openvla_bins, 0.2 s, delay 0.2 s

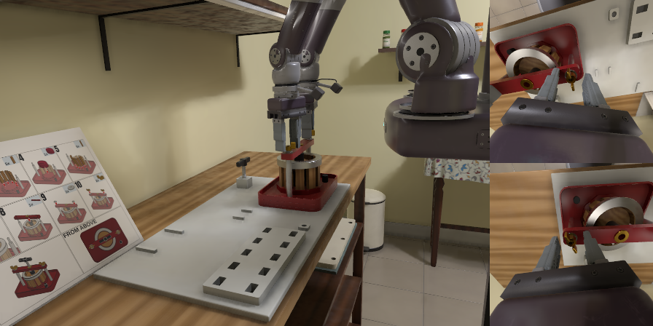R 192 -92 1144, 5 97 24, -30 24 -92, 46. L 112 -47 978, 6 97 24, -75 20 -64, 46. Base. Camera 1222, -5 -97 -24

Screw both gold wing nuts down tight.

127 128 128 131 192 144 0 128 129 128 131 192 144 0 128 128 128
